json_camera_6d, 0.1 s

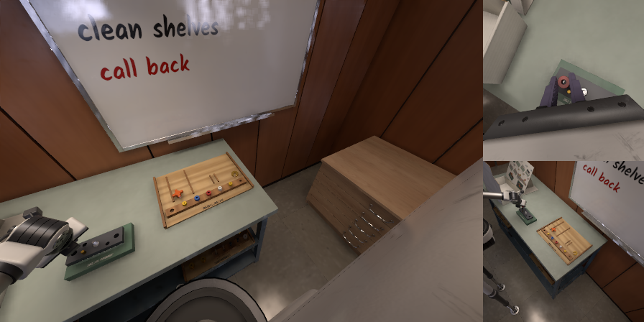R -533 255 493, -53 46 72, 39 -62 68, 22. Base. Camera 634, 0 -74 -68
{"arm": {"position": [-0.533, 0.255, 0.493], "rotation": [-0.755, -0.640, -0.146, 0.392, -0.618, 0.682], "gripper": 0.022}, "base": [0.000, 0.000, 0.000]}

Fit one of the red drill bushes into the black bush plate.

{"arm": {"position": [-0.542, 0.267, 0.494], "rotation": [-0.758, -0.634, -0.153, 0.380, -0.621, 0.686], "gripper": 0.000}, "base": [0.000, 0.000, 0.000]}
